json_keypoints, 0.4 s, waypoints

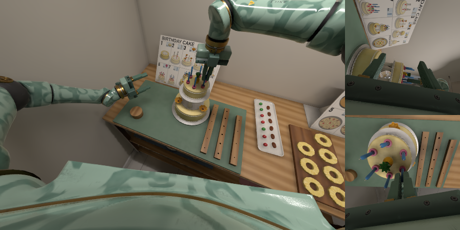R 522 -81 291, 0 0 -100, -1 -100 0, 6. L 569 206 195, 63 -78 1, 0 1 100, 72. Base. Camera 112 9 614, 53 7 -84, 12 -99 0
{"right": {"points": [522.2, -81.0, 411.2, 522.1, -67.5, 291.3, 521.7, -93.7, 291.2]}, "left": {"points": [493.1, 298.8, 194.5, 568.8, 206.0, 241.3, 568.8, 205.2, 149.1]}, "base": [0.0, 0.0, 0.000]}

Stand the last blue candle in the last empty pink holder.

{"right": {"points": [522.5, -82.1, 405.4, 522.4, -67.1, 285.6, 522.0, -94.2, 285.2]}, "left": {"points": [493.0, 298.7, 194.6, 568.7, 206.0, 241.4, 568.7, 205.2, 149.2]}, "base": [0.1, 0.1, 0.000]}
